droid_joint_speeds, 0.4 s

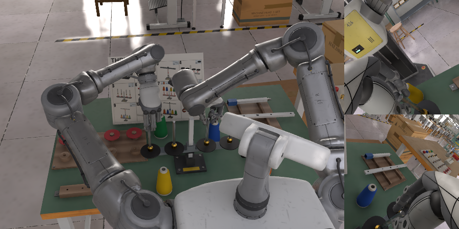R joints 125 31 -104 114 105 -92 160, 555 -23 225, 0 -1 -100, 43 -90 1, 9, tips 17 38 134, 26 63 136, 7 63 135, -11 44 67. L joints 94 54 -74 92 138 -108 -108, 558 188 227, 0 0 -100, 99 13 0, 10, tips 17 -38 134, 26 -64 136, 7 -64 135, -11 -44 67. Torso joints 561. Base. Camera -358 210 1028, 76 -9 -64, -12 -99 -1

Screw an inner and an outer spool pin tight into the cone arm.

[-0.13, 0.49, -0.03, 0.65, -1.13, 0.57, -1.17, 0.84, 0.000, 0.000, 0.000, -0.003, 0.000, -0.002, 0.000, 0.000, 0.000, 0.000, -0.003, 0.009, 0.00, 0.47, -0.12, 0.31, 0.13, 1.04, 1.27, 0.83, 0.000, 0.000, 0.000, 0.000, 0.000, 0.000, 0.000, 0.000, -0.001, 0.000, 0.001, 0.007, -0.001, 0.000, 0.000, 0.000]
